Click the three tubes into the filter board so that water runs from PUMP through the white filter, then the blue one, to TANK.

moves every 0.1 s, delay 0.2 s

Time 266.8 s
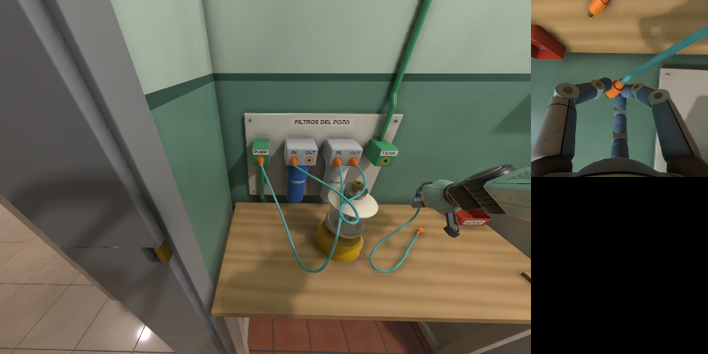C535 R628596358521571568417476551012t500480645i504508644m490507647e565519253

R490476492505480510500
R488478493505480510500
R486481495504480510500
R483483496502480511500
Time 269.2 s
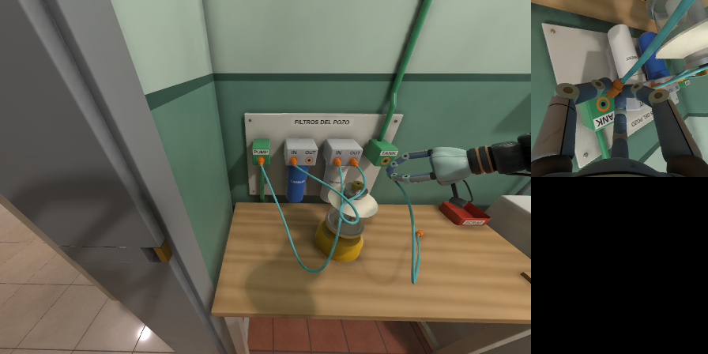C535 R595570358441559555423438484012t500480645i504508644m490507647e574523259

R501497508
hold
R500500501500500500500
R500500500
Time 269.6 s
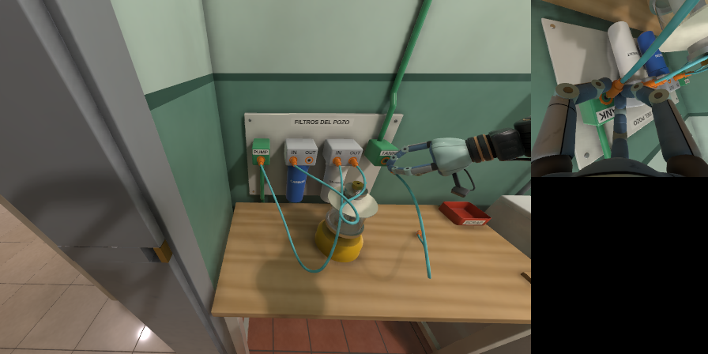C535 R596568361439561551423438484012t500480645i504508644m490507647e577526263

hold
hold
hold
hold
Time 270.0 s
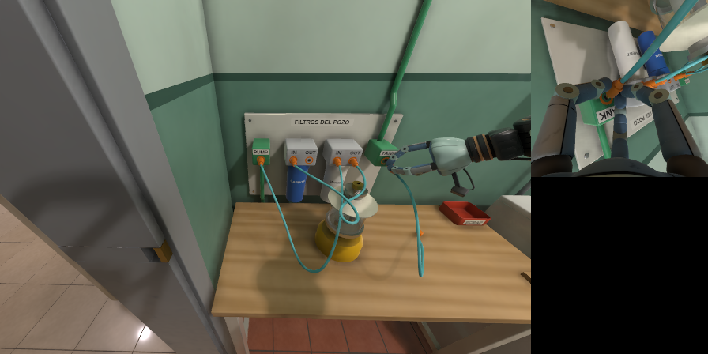C535 R596568361439561551423438484012t500480646i504508644m490507647e578526263

hold
hold
hold
hold
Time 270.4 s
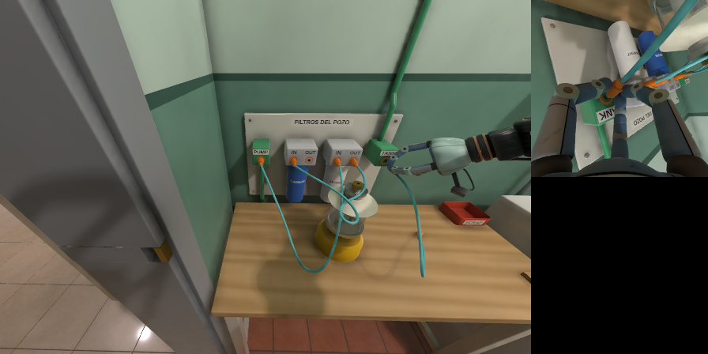C535 R596568361439561551423438484012t500480646i504508644m490507647e578526263

hold
hold
hold
hold
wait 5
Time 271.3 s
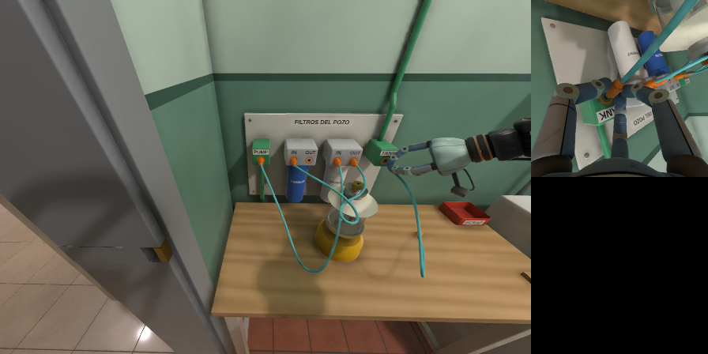C535 R596568361439561551423438484012t500480646i504508644m490507647e578526263

hold
hold
hold
hold
hold
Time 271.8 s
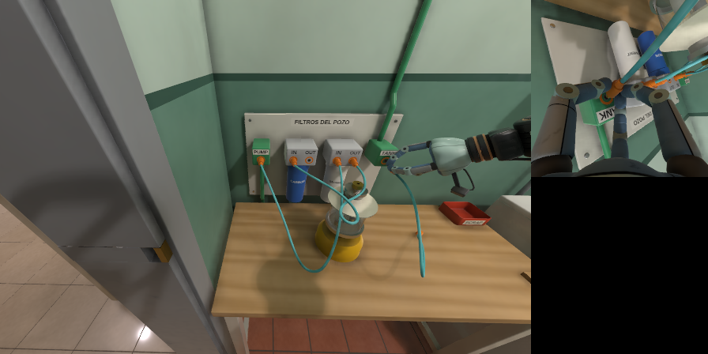C535 R596568361439561551423438484012t500480646i504508644m490507647e578526263

hold
hold
hold
hold
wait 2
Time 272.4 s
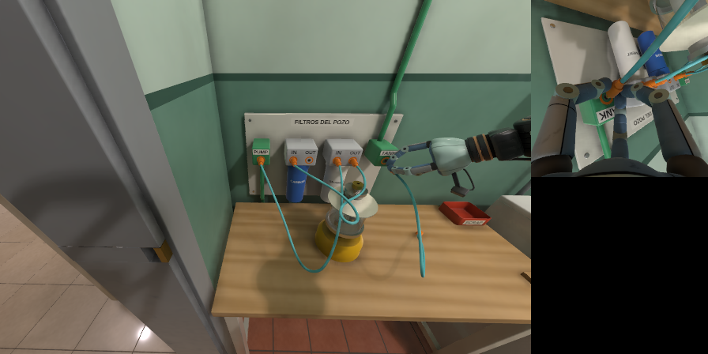C535 R596568361439561551423438484012t500480646i504508644m490507647e578526263

hold
hold
hold
R500499502499501500500
R499499504499502500500
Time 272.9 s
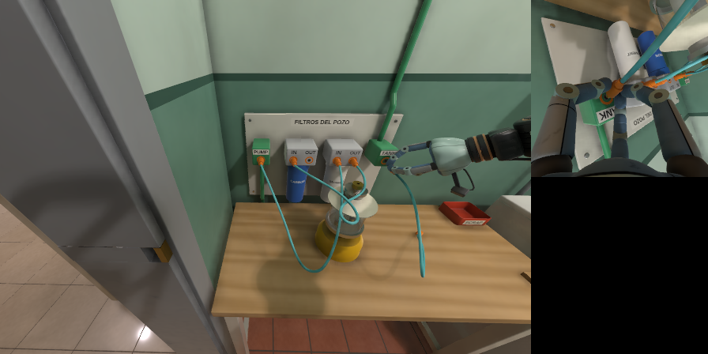C535 R596568361439561551423438484012t500480646i504508644m490507647e578526263

R499500504499502500500
R499500503
R499500503
R499500503
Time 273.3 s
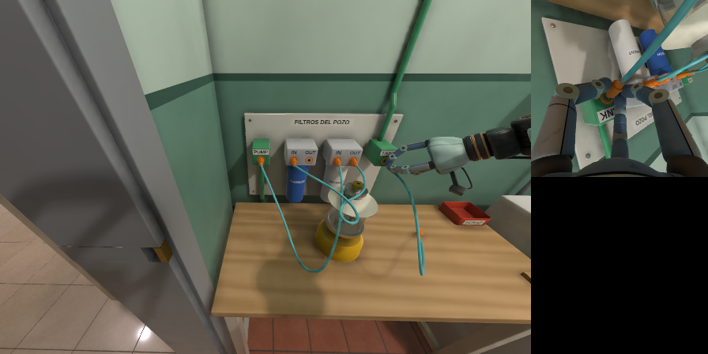C535 R596568363440562551423437486012t500480646i504508644m490507647e577526264

R499500502
R500500502
hold
hold
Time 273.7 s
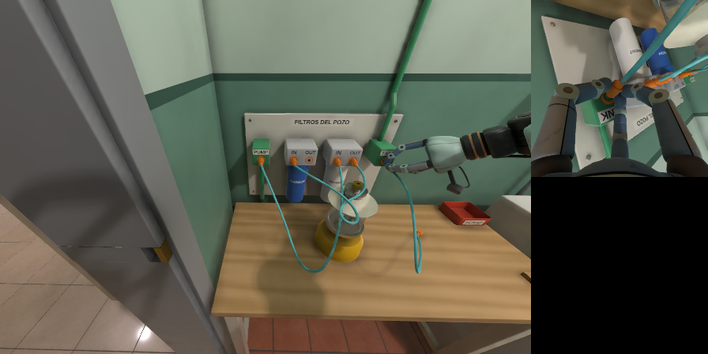C535 R595568364441562551423437486012t500480646i504508644m490507647e578527264

hold
Ri500495499
R500499501
Ri500496499
R500499501
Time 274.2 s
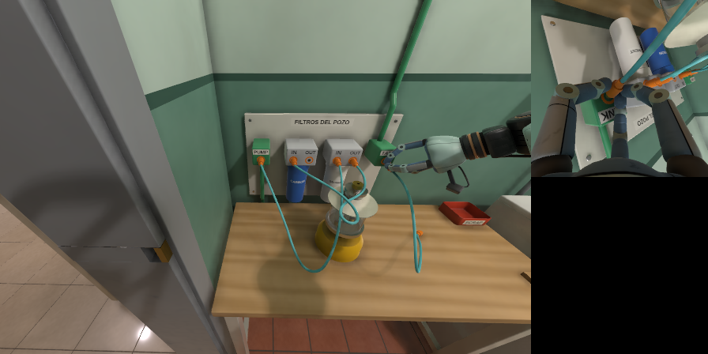C535 R596568364441562551423437486012t500480646i504508644m491507647e578527265

hold
R500499501
hold
hold
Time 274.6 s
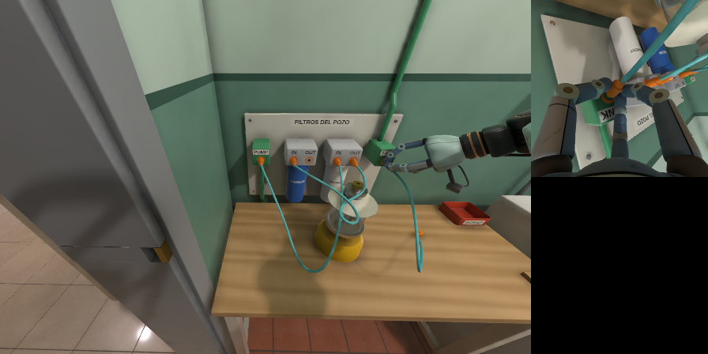C535 R596567364441562551423437486012t500480646i505508644m491507647e578527265

hold
R501499501
R501498501
hold
hold
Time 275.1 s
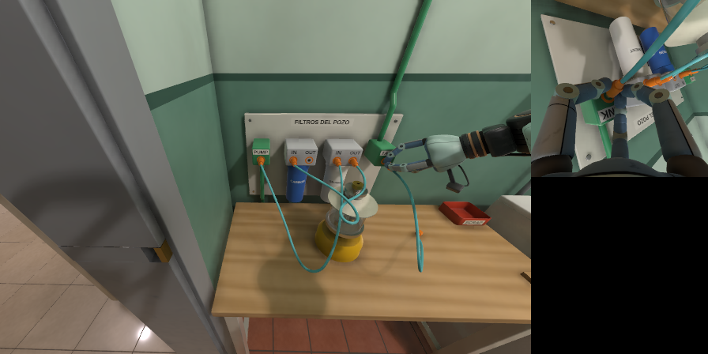C535 R596567364440562551423437486012t500480646i505508644m491507647e578527265

R500499502
hold
R500499502
hold
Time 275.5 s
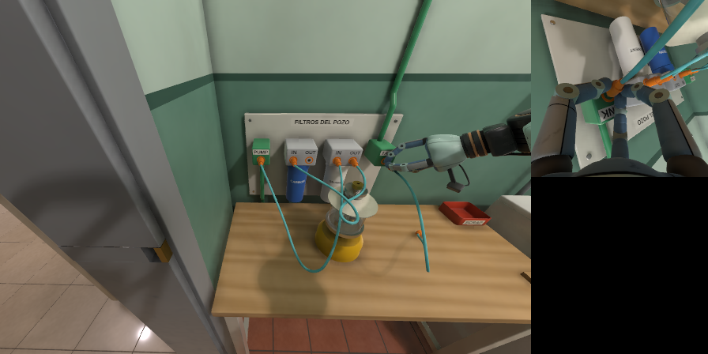C535 R596567365440562551423437487011t500480646i505508644m491507647e578527265

hold
R500499502502501500500
R500499501504503500500
R500499500505504500500
R500499500504503501500
hold
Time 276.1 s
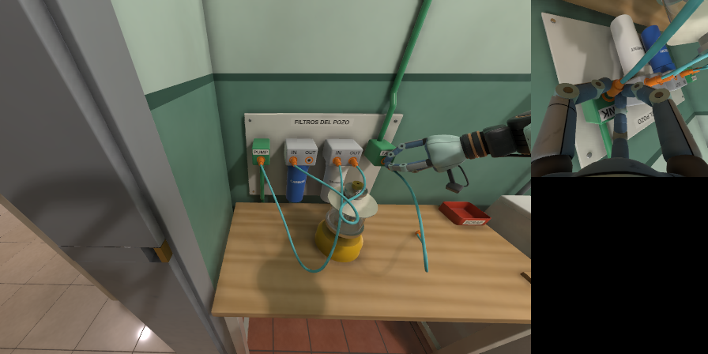C535 R596567365441561554423437487011t500480646i505508644m492507647e577526264

R500499501501501500500
hold
hold
hold
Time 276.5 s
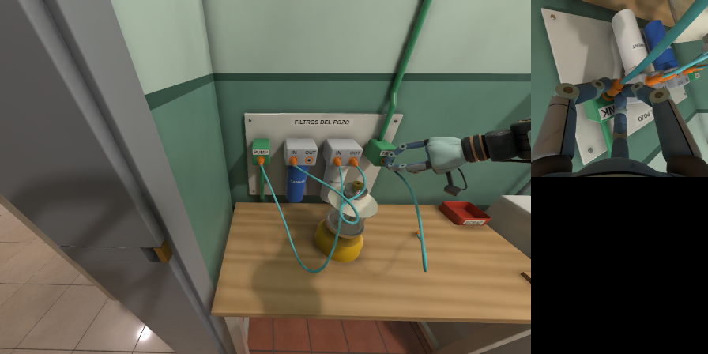C535 R596567364442558557423437487011t500480646i505508644m491507647e576525262

R500498501499501500500
R500498501498503500500
R499498502498504500500
R499498502498504501500
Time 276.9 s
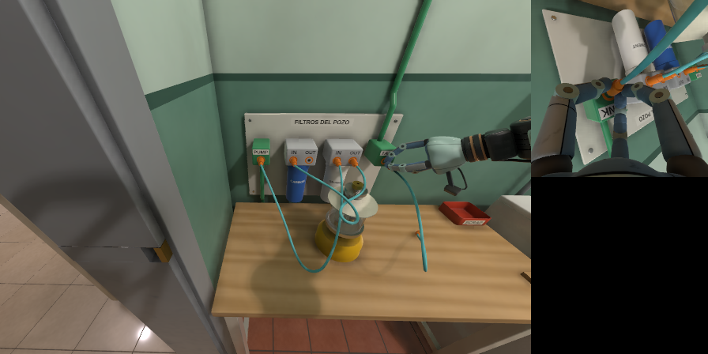C535 R596567364443559557423437489011t500480646i505508644m491507647e576525262

R499498502498503501500
hold
hold
hold
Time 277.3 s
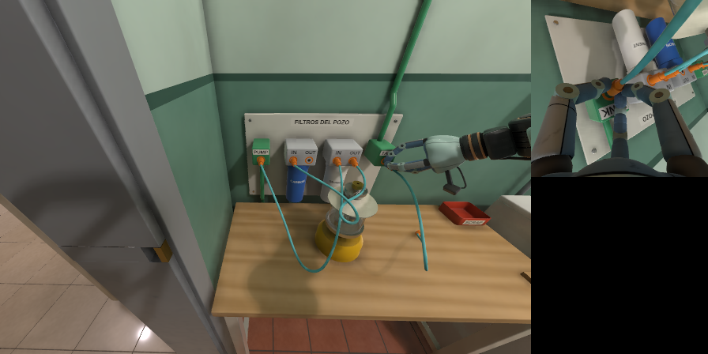C535 R595567365445560558423436495011t500480646i505508644m492507647e575524261

hold
R499499503
R500499503
R501499503
R500499503
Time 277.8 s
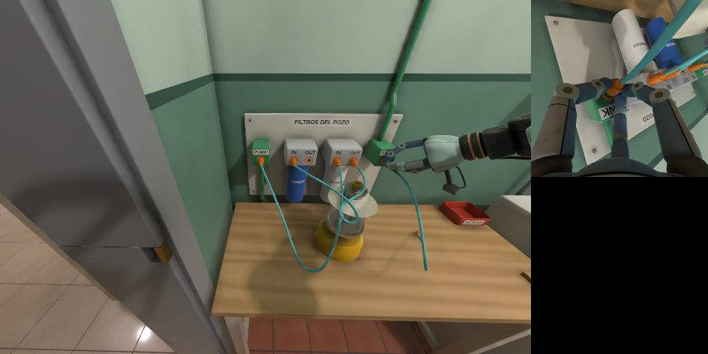C535 R595567365445561558423436495011t500480646i506508644m492506647e574524262

hold
R499499503
hold
R500499503
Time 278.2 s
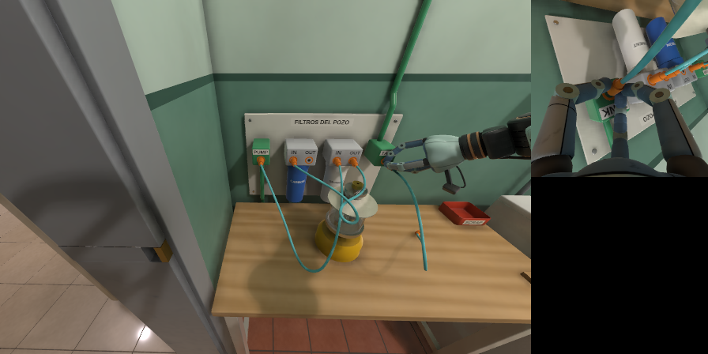C535 R595567365445561558423436495011t500480646i506508645m492506646e575524262

hold
R500499503501500499500
R499499502501500495500
R498499501500501490500
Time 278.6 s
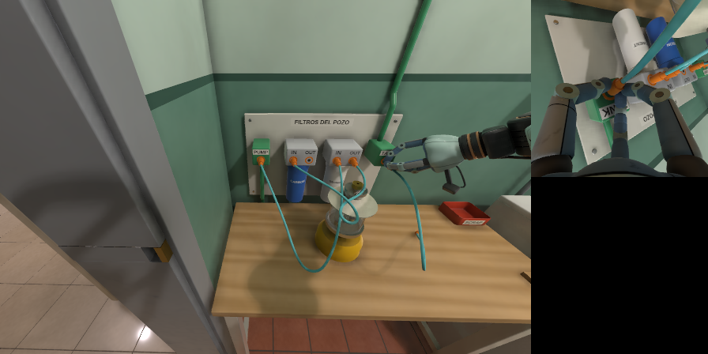C535 R595567365445561558423436495011t500480646i506508645m493506646e575524262

R497499502500502486500
R497500502500502484500
R497500502499501484500
R497499502499501484500
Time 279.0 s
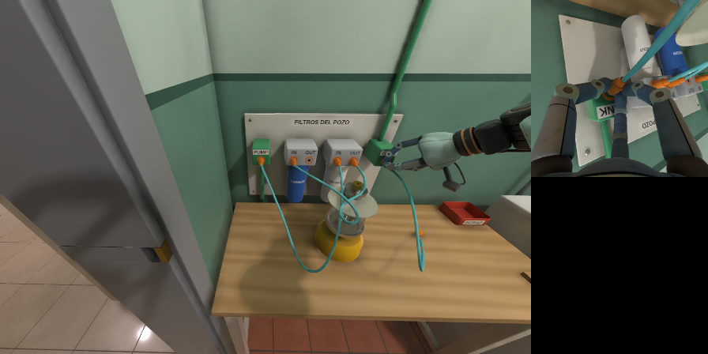C535 R595567365457568559414449496011t500480646i507508645m493506646e571522259

R498499502500502484500
R498499502500502486500
R499499502500501491500
hold
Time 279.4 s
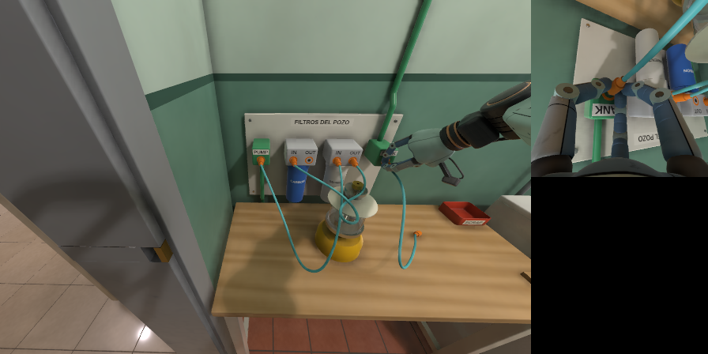C535 R594567366474577559405470498011t500480646i507508645m493506646e566519255

hold
R500500501500500500500
hold
hold
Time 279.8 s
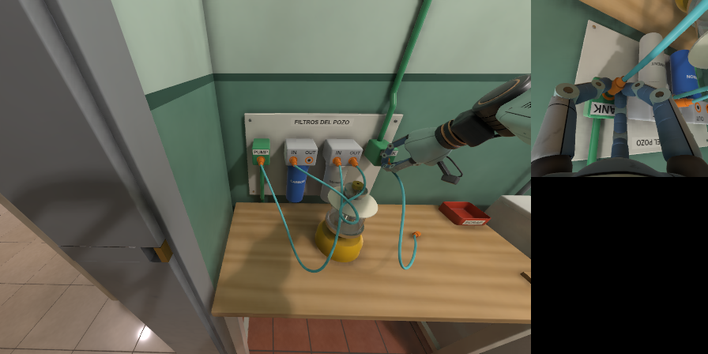C535 R594567366479578559403475499011t500480646i507508645m493506646e564519254

hold
hold
hold
hold
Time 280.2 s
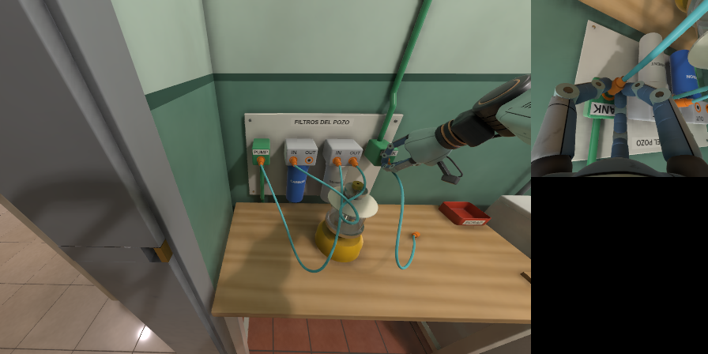C535 R594567366479578558403474499011t500480646i507508645m493506646e564519254

R502501495501499505500
R505503488502499510500
R509505482502499516500
R512507481503499520500
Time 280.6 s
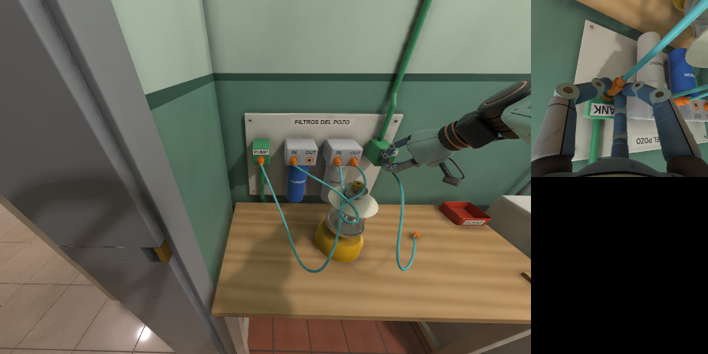C535 R595567364474576559405470498011t500480646i507508645m493506646e564519253

R518511481504499524500
R523514482504499526500
R529516483504500528500
R533518485505502528500
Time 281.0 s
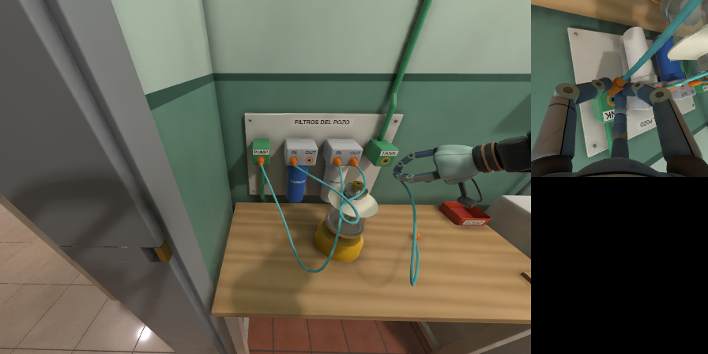C535 R600571356451561562419441494011t500480646i507508645m493506646e569520254

R538522486506503528500
R540525487506504527500
R543528489506506525500
R544529490505507522500
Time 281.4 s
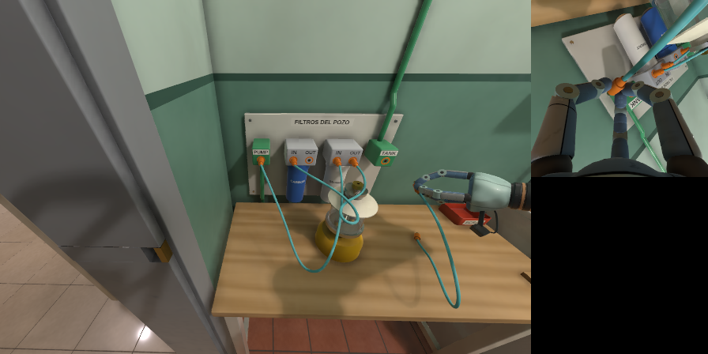C535 R615578350434531568449414491011t500480646i507508645m493506646e585527261

R544529492503508517500
R543530494501509512500
R542532495498511507500
R540533496495511503500
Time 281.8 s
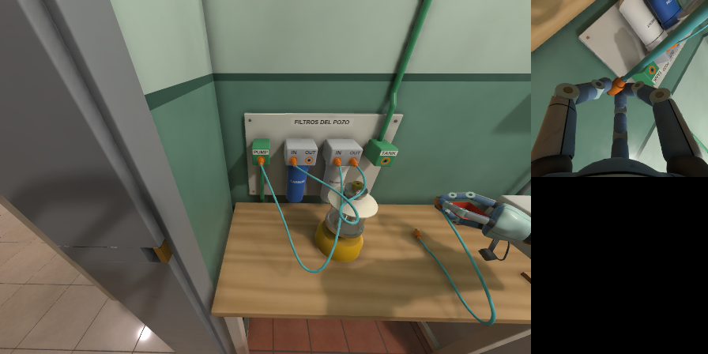C535 R634590346436507577476404489011t500480646i507508645m493506646e604540265

R533532498491510497500
R528532500488509492500
R518528502488507489500
R510523503488504489500
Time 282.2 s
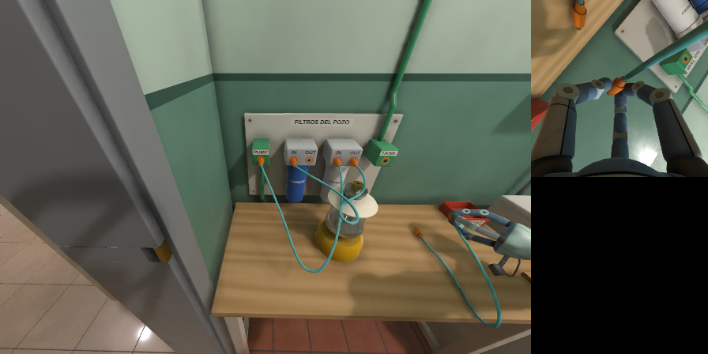C535 R651604345448514584476403502011t500480646i506508645m493506646e614549265

R505518502489503490500
R502513502492502491500
R500507501495501495500
hold
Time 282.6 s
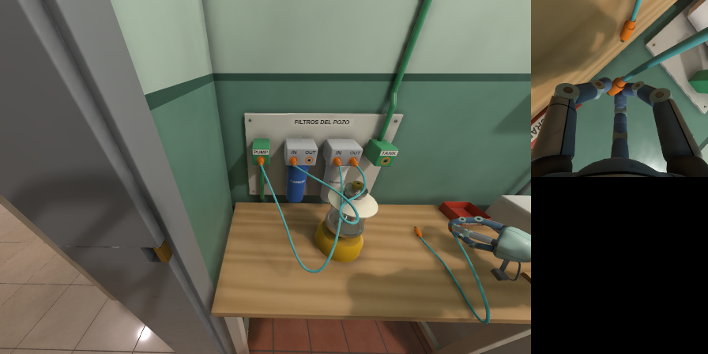C535 R655614346457535583462409518011t500480646i506508645m493506646e613548265

hold
hold
hold
R501497500498503506500
R501494499497506513500
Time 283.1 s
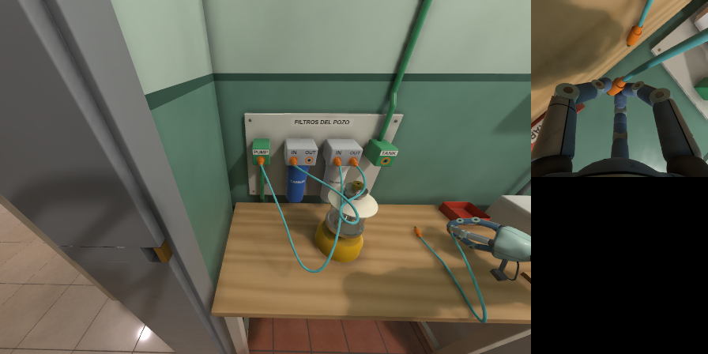C535 R655615346459538583460411521011t500480646i506508645m493506646e612547265

R502492498498509519500
R502492498499511522500
R502495498502512523500
R501496498505513523500
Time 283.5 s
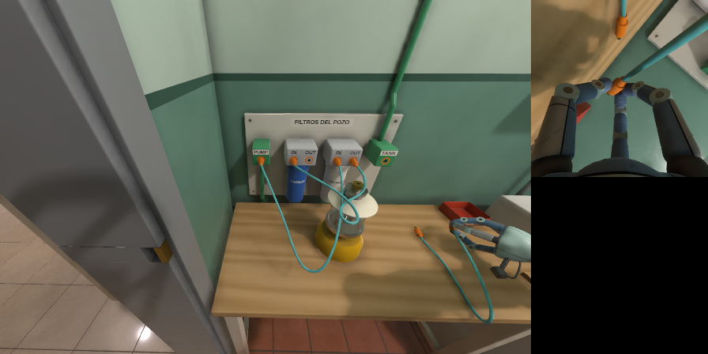C535 R656613345460532586482406527011t500480646i506508645m493506646e612547264

R500498497506513522500
R499498498507513521500
R499499498508514520500
R499500498509514518500
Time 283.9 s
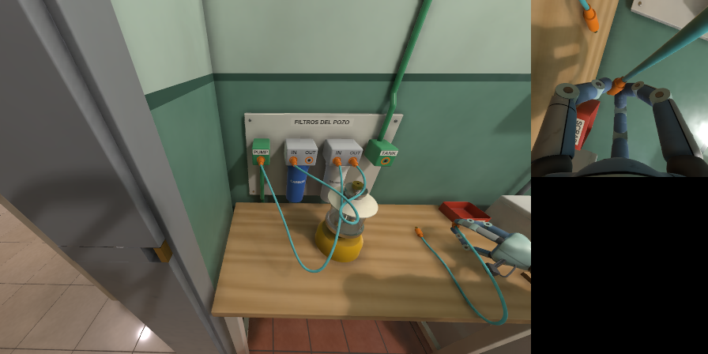C535 R656611345469514594519404521011t500480646i506508645m493506646e612547264

R498501499508512514500
R499501499506510511500
R499501499503506506500
R499500500501502502500
